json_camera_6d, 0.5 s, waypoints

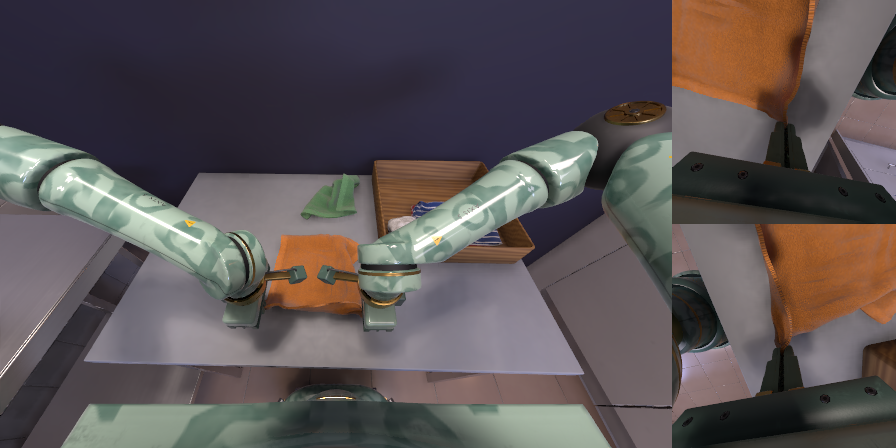R 68 174 459, 1 58 81, 0 -81 58, 3. L -158 171 462, -9 58 81, -1 81 -58, 2. Base. Head 0 52. Camera 1336, 0 -62 -79
{"right": {"position": [0.068, 0.174, 0.459], "rotation": [-1.000, 0.003, 0.005, 0.001, -0.813, 0.582], "gripper": 0.003}, "left": {"position": [-0.158, 0.171, 0.462], "rotation": [0.996, 0.059, 0.071, -0.007, 0.814, -0.580], "gripper": 0.002}, "base": [0.000, 0.000, 0.000], "head": [0.000, 0.908]}

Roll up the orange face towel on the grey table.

{"right": {"position": [0.069, 0.154, 0.440], "rotation": [-1.000, -0.002, -0.002, 0.000, -0.802, 0.597], "gripper": 0.001}, "left": {"position": [-0.158, 0.151, 0.443], "rotation": [0.997, 0.054, 0.064, -0.006, 0.809, -0.588], "gripper": 0.000}, "base": [0.000, 0.000, 0.000], "head": [0.002, 0.907]}
